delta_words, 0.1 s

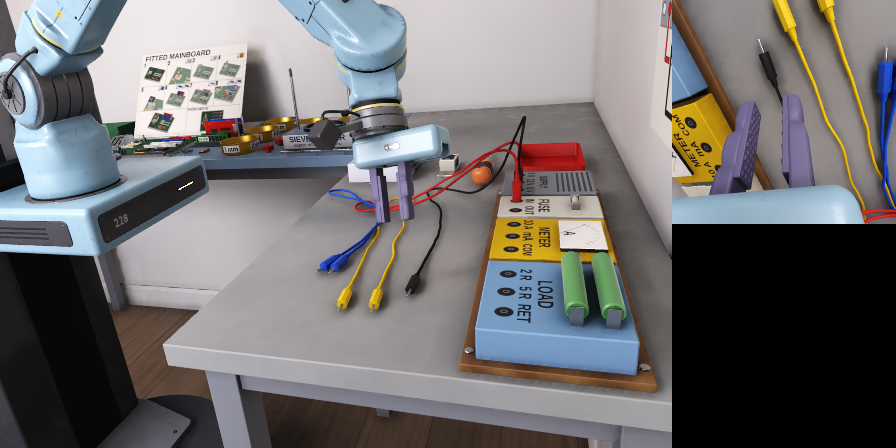R 35 212 582, -1 93 -38, -87 18 46, 19. Base. Camera 296, -4 35 93, 99 12 0

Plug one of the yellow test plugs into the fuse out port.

R left 16 down 3 near 13 tipnear 6 ccw 4 tipleft 6
